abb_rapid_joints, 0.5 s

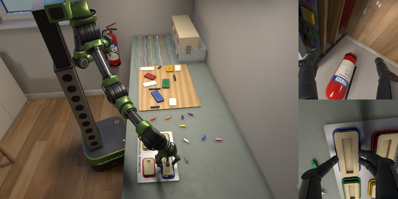R joints 80 42 51 35 -73 116, 260 -862 899, 0 0 -100, -94 35 0, 44, tips 0 -31 145, 12 31 147, -12 31 147. L joints 33 -23 128 -28 -111 -35, 282 427 865, 33 34 -88, -94 6 -33, 126, tips 0 75 145, 12 -74 147, -12 -74 147. Torso joints 651. Base. Camera 21 -1331 1813, 25 70 -67, 92 -38 -6
T_ROB_R: MoveAbsJ [79.5,42.4,51.0,35.0,-73.5,116.5], vmax, fine, tool0;
T_ROB_R: g_MoveTo 44.5;
T_ROB_R: Set_thumb [0.0,-30.9,145.1];
T_ROB_R: Set_index [11.5,30.7,146.6];
T_ROB_R: Set_middle [-11.5,30.7,146.5];
T_ROB_L: MoveAbsJ [33.2,-22.7,127.7,-28.3,-110.6,-34.9], vmax, fine, tool0;
T_ROB_L: g_MoveTo 126.1;
T_ROB_L: Set_thumb [0.0,75.2,145.4];
T_ROB_L: Set_index [11.5,-74.1,146.5];
T_ROB_L: Set_middle [-11.5,-74.1,146.5];
Set_torso [650.8];
Set_base [0.0,0.0,0.0];

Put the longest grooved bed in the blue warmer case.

T_ROB_R: MoveAbsJ [79.4,42.4,50.4,35.1,-73.0,116.2], vmax, fine, tool0;
T_ROB_R: g_MoveTo 51.2;
T_ROB_R: Set_thumb [0.0,-34.9,145.4];
T_ROB_R: Set_index [11.5,34.5,146.8];
T_ROB_R: Set_middle [-11.5,34.5,146.7];
